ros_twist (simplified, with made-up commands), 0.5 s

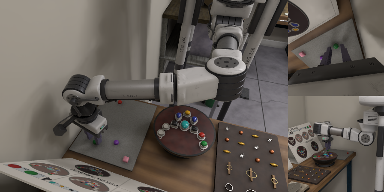R 715 -343 35, 0 0 -100, -23 -97 0, 28. Camera 994 -75 590, -67 -22 -71, -32 95 1

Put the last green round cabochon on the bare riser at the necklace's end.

twist: {linear: {x: 0.001, y: 0.000, z: -0.026}, angular: {x: 0.00, y: 0.00, z: 0.00}}
gripper: {position: 0.013}
